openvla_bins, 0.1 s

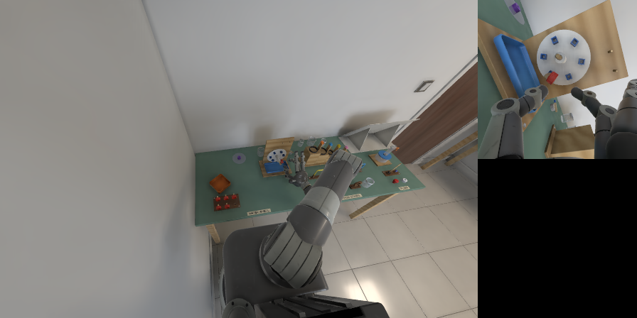R 345 43 1116, -39 -67 63, 35 -74 -57, 43, tips 0 -30 176, 30 125 157, 0 37 179, -30 125 157. Base. Camera 1000, 0 -62 -79

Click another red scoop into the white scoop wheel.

129 136 121 126 137 122 61 128 125 129 128 129 127 128 131 129 128 128 127 128 128 128
